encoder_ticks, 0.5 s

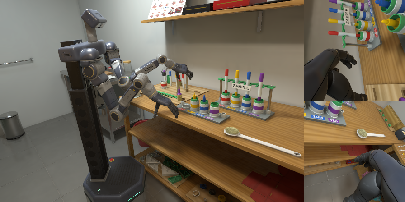R joints 12 26 15 109 10 -101 -22, 481 -321 130, 0 0 -100, 100 0 0, 96, tips 15 -12 123, 21 106 124, 4 106 125, -13 107 122, -28 104 102. L joints -56 61 56 85 -59 -62 -45, 627 122 216, 27 57 -77, -93 36 -6, 72, tips 15 -3 125, 24 -91 125, 6 -90 125, -10 -41 65, -22 -39 59. Torso joints 574. Base. Camera 520 -1315 602, -10 93 -36, 99 7 -9
2181,2346,2215,3285,2157,905,1795,96,15,-12,123,21,106,124,4,106,125,-13,107,122,-28,104,102,1412,2740,2690,3016,1378,1345,1532,72,15,-3,125,24,-91,125,6,-90,125,-10,-41,65,-22,-39,59,574,0,0,2048

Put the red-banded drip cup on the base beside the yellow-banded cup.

2181,2346,2215,3285,2157,905,1795,96,15,-12,123,21,106,124,4,106,125,-13,107,122,-28,104,102,1508,2791,2749,3132,1378,1241,1509,72,15,-3,125,24,-91,125,6,-90,125,-10,-40,66,-21,-39,60,574,0,0,2048
